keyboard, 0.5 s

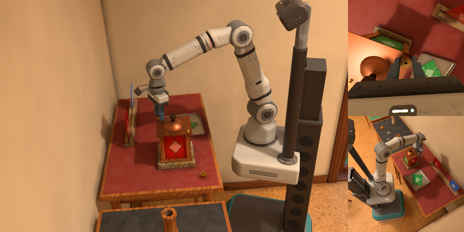R -116 810 1377, -1 100 0, -49 -1 87, 27. Base. Camera 997, -3 51 86, 100 6 0

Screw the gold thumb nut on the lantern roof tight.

> r1 q12 z9
